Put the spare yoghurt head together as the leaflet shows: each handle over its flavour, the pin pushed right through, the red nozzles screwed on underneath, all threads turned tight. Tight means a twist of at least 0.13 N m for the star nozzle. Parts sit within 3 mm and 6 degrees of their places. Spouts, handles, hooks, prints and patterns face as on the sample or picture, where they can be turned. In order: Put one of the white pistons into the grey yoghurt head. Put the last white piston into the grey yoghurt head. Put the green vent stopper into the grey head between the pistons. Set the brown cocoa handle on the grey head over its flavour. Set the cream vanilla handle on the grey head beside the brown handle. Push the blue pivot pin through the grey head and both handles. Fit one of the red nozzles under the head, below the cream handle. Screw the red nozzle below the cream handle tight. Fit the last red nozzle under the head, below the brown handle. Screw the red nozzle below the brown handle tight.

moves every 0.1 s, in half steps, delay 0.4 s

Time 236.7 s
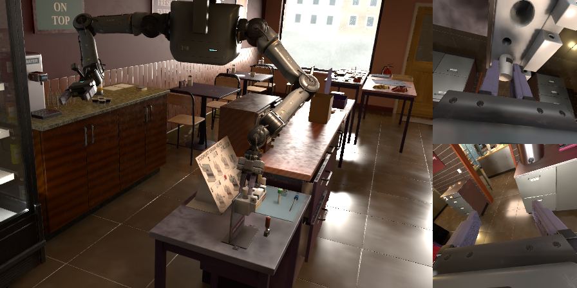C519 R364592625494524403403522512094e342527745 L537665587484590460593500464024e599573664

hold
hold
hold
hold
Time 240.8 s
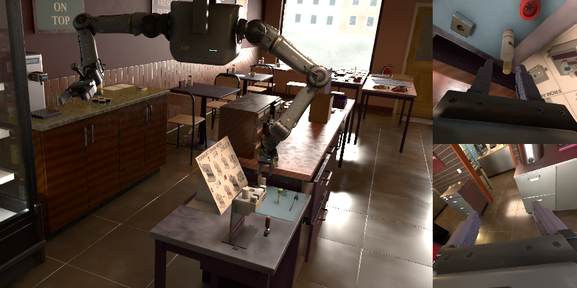C519 R364592626494524403403522512094e342527745 L571689700498593538400500495044e616564681

L499546498
L500538500
L500524500
L500512500
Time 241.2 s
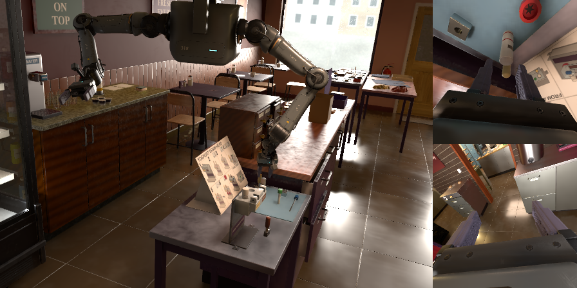C519 R364592626494524403403522512094e342527745 L571694700498593538400500495044e613567681

hold
hold
L500500500500500500460
L500500500500500500460
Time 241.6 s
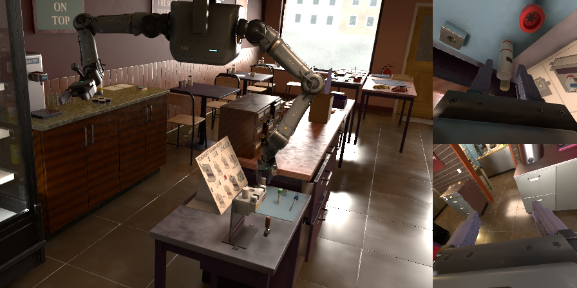C519 R364592626494524403403522512094e342527745 L571701700498593538400500494044e610572681

L500500500500500500460
L500500500500500500461
hold
hold
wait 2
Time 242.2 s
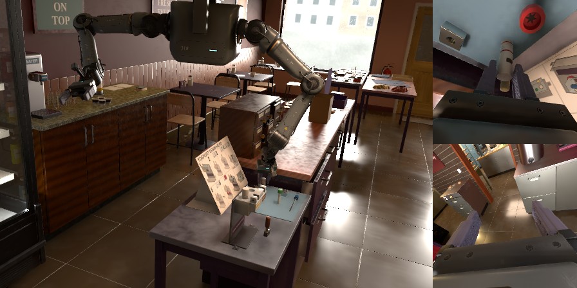C519 R364592626494524403403522512094e342527745 L571701700498593538400500494024e610572681

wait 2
L500496500
L499488498
L499470494
L498452489500496500500
L496436482500486500500
L492426472500476500500
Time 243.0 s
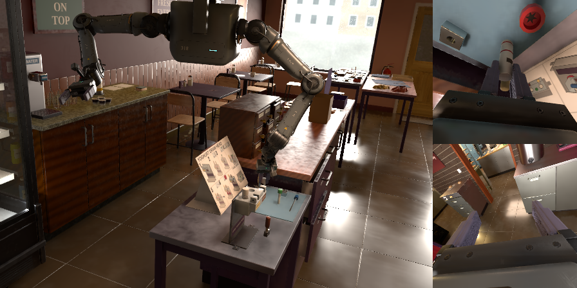C519 R364592626494524403403522512094e342527745 L571699700498593538400500494024e611571681

L489426460501462502500
L487432452501450502500
L485440448500442500500
L481448446500438500500
